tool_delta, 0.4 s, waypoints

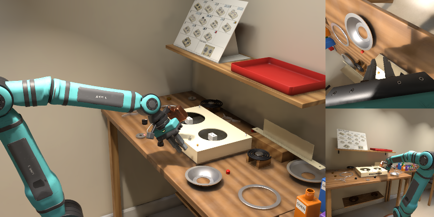R 72 740 1398, 59 80 -10, -71 57 42, 21. Base. Camera 826, 0 38 93, 100 1 0

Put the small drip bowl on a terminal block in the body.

R587484540508509479500 B500500500
